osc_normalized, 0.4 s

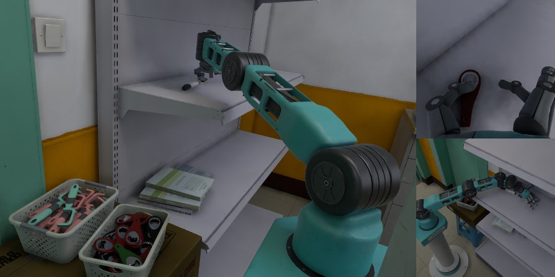R 606 -592 1117, 33 -77 -55, -84 -50 19, 39, tips 0 -28 108, 19 86 109, 0 26 110, -19 86 109. Camera 43 560 1299, 40 -85 -34, -89 -45 10

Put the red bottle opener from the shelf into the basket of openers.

[0.004, -0.005, -0.074, 0.000, 0.000, 0.000, 0.27, 0.000, 0.000, 0.000, 0.000, 0.000, 0.000, 0.000, 0.000, 0.000, 0.000, 0.000, 0.000]
